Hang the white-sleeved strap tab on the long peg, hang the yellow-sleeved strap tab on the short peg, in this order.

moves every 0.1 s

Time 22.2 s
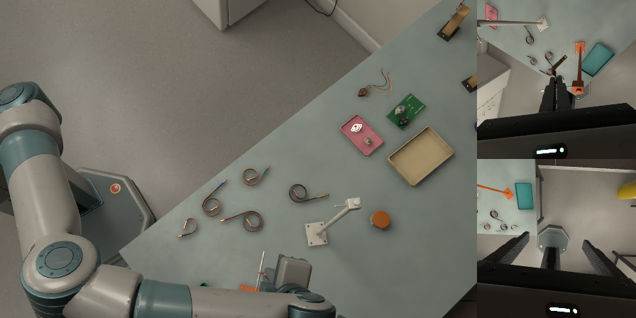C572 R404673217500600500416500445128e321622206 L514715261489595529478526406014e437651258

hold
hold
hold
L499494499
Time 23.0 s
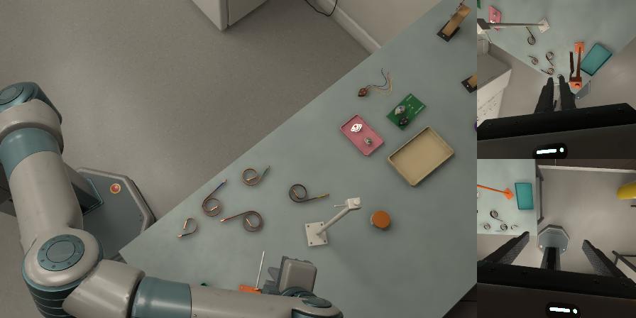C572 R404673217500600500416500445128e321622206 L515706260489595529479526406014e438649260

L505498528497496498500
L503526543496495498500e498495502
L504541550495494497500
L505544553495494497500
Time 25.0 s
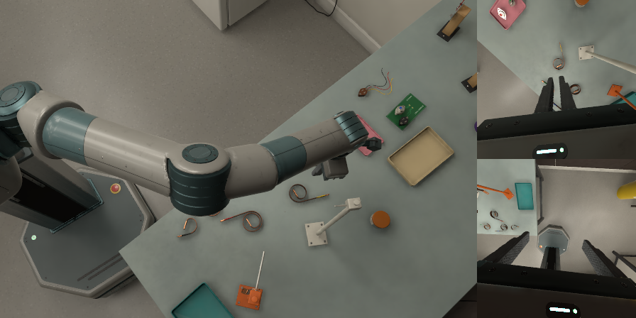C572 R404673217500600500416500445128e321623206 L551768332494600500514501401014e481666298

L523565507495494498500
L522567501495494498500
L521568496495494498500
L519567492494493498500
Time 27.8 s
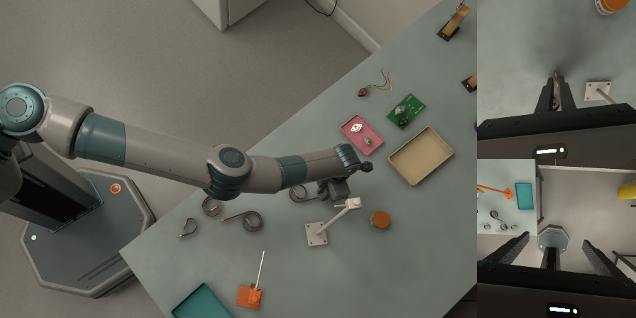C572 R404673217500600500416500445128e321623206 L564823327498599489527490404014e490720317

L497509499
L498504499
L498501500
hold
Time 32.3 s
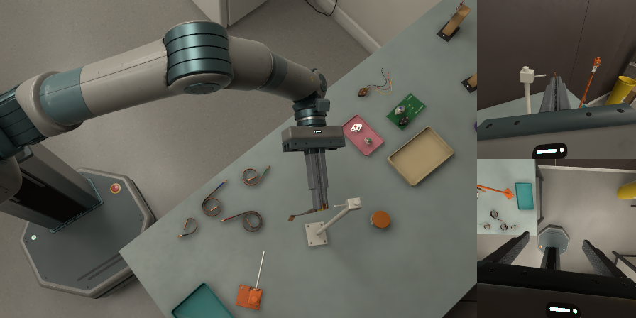C572 R404673217500600500416500445128e321623206 L542718295508517402404474487002e481644342

hold
hold
hold
hold
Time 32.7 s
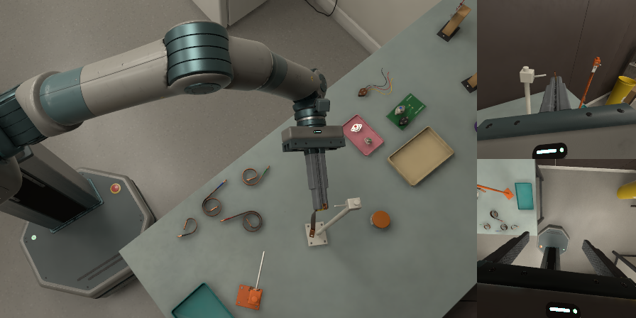C572 R404673217500600500416500445128e321623206 L542718295508517402404474487002e481644342

L499498500
L501499500
L503499500
L505500501
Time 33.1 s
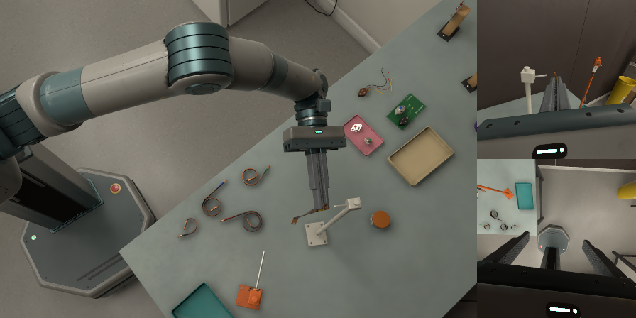C572 R404673217500600500416500445128e321623206 L543718295508517402404474487002e481644342

L505500501
L505500501
L505500501
L505500501
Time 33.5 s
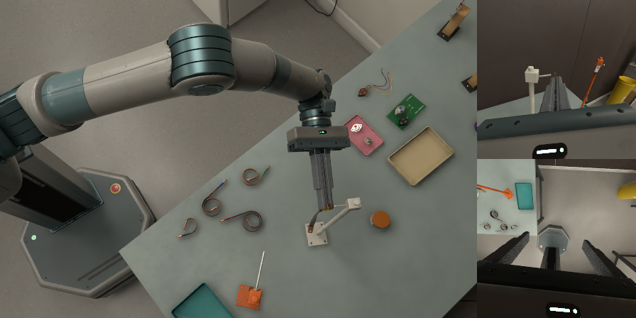C572 R404673217500600500416500445128e321623206 L545719295508517402404474487002e482646342

L506500501
L505501502
L505501502
L505500502
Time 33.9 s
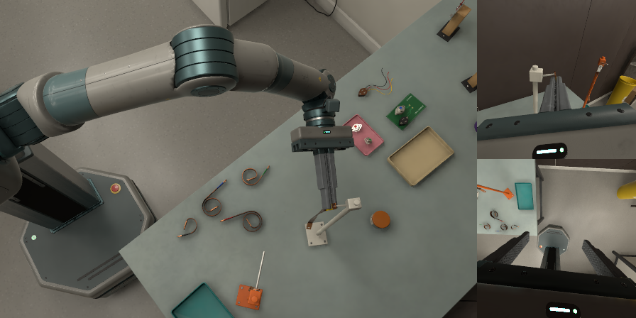C572 R404673217500600500416500445128e321623206 L548719295508517402404474487002e483648343

L505500501
L505500501
L505500501
L505500501
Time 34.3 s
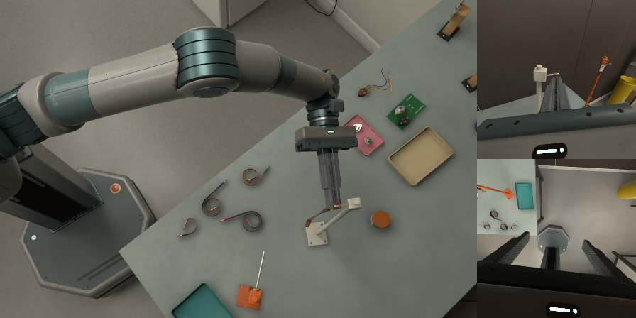C572 R404673217500600500416500445128e321623206 L550720296508517402404474487002e484650343

L504500501
hold
hold
hold
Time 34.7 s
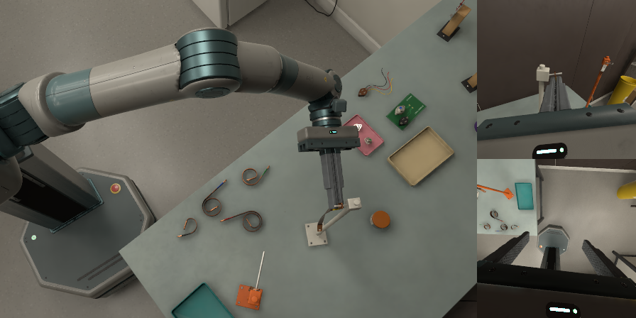C572 R404673217500600500416500445128e321623206 L551720296508517402404474487002e485651343

hold
hold
hold
L497498500499500500511
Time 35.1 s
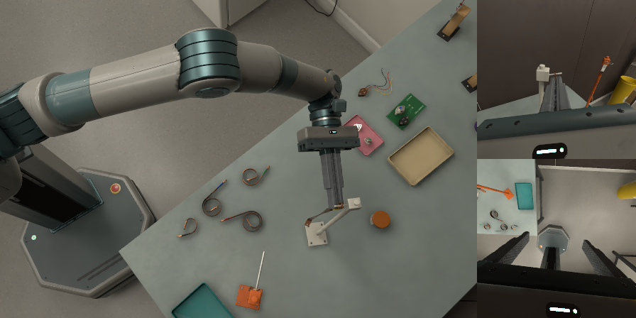C572 R404673217500600500416500445128e321623206 L551720296508517402404474487004e485651343

L495497501
L495496508
L494495518
L494492534
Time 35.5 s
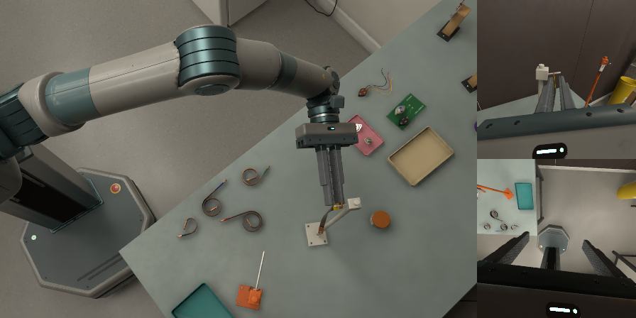C572 R404673217500600500416500445128e321623206 L550720299509516402404474487013e484650345

L493490548
L493489558
L493488560500500500500
L494490551
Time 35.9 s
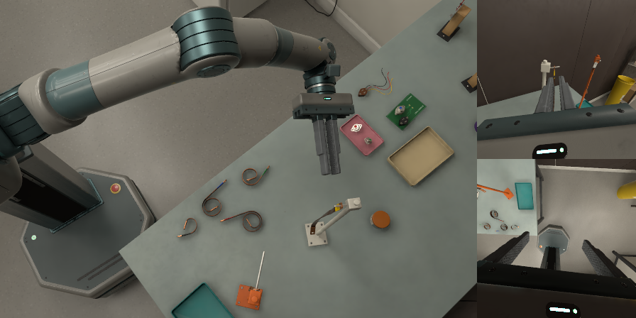C572 R404673217500600500416500445128e321623206 L549717316509517402404474487013e484650353

L496493538
L497495522
L498497511
hold
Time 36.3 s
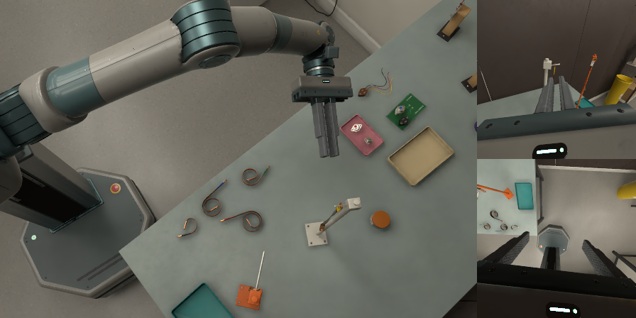C572 R404673217500600500416500445128e321623206 L548715324509517402404474487013e483651358

hold
hold
hold
hold
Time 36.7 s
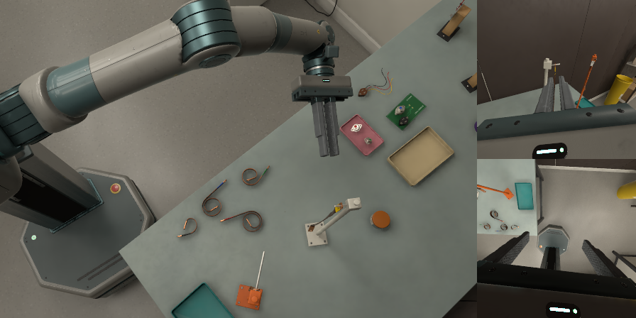C572 R404673217500600500416500445128e321623206 L548715324509517402404474487013e484651358

hold
hold
hold
hold
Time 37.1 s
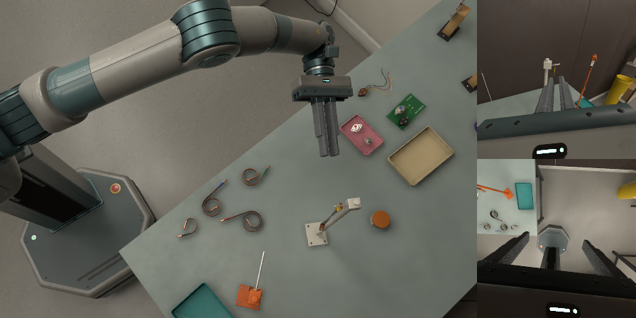C572 R404673217500600500416500445128e321623206 L548715324509517402404474487013e483651358

hold
hold
hold
hold
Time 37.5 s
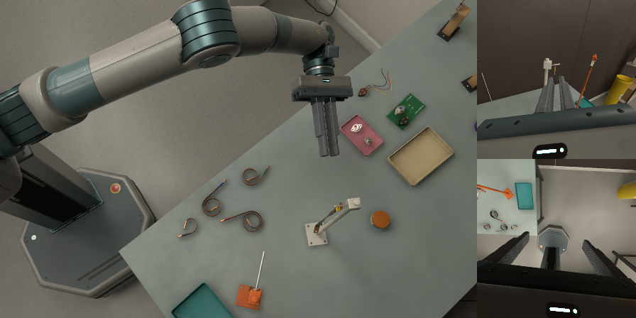C572 R404673217500600500416500445128e321623206 L548715324509517402404474487013e484651358

hold
hold
hold
hold
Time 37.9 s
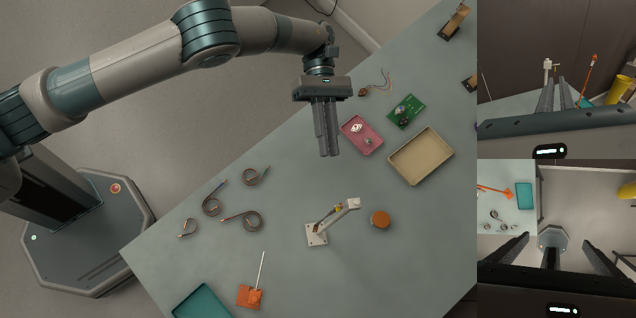C572 R404673217500600500416500445128e321623206 L548715324509517402404474487013e484651358

hold
hold
hold
hold
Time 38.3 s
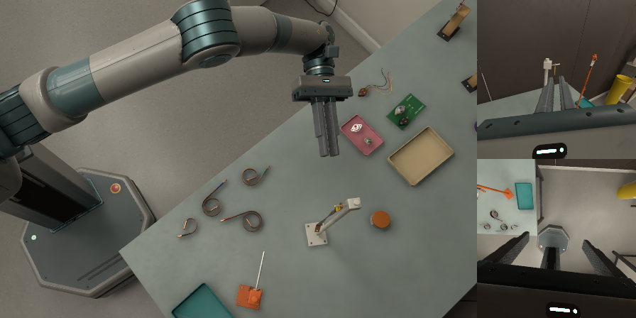C572 R404673217500600500416500445128e321623206 L548715324509517402404474487013e483651358

hold
hold
hold
hold
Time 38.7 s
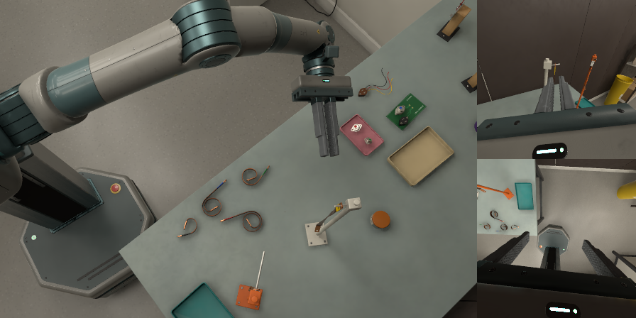C572 R404673217500600500416500445128e321623206 L548715324509517402404474487013e483651358

hold
hold
hold
hold
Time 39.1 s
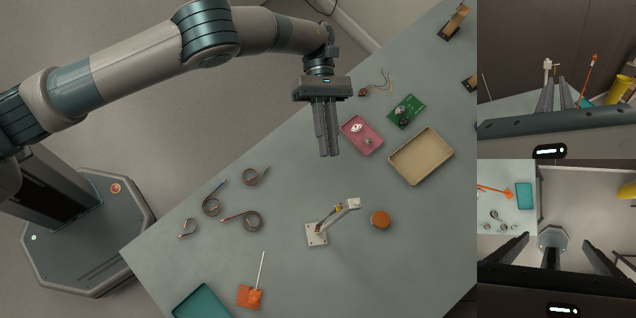C572 R404673217500600500416500445128e321623206 L548715324509517402404474487013e483651358

done
